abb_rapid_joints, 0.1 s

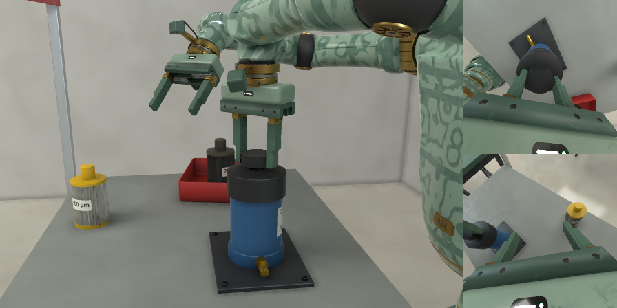R joints 92 58 -72 97 -98 65 -35, 610 -225 240, 46 57 -68, 78 -62 0, 88. L joints 116 5 -101 86 -104 99 -85, 477 -30 184, 0 1 -100, 74 -68 0, 50. Torso joints 269. Base. Camera 598 662 386, -11 -96 -27, -99 12 -1
T_ROB_R: MoveAbsJ [91.9,58.4,-72.0,96.8,-98.3,64.9,-34.6], vmax, fine, tool0;
T_ROB_R: g_MoveTo 88.4;
T_ROB_L: MoveAbsJ [116.0,5.4,-101.2,85.7,-104.0,98.7,-85.2], vmax, fine, tool0;
T_ROB_L: g_MoveTo 49.6;
Set_torso [268.5];
Set_base [0.0,0.0,0.0];

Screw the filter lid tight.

T_ROB_R: MoveAbsJ [91.9,58.4,-72.0,96.7,-98.2,64.9,-34.7], vmax, fine, tool0;
T_ROB_L: MoveAbsJ [117.5,4.5,-103.1,85.1,-101.8,97.4,-113.7], vmax, fine, tool0;
T_ROB_L: g_MoveTo 37.6;
Set_base [0.0,0.1,0.0];
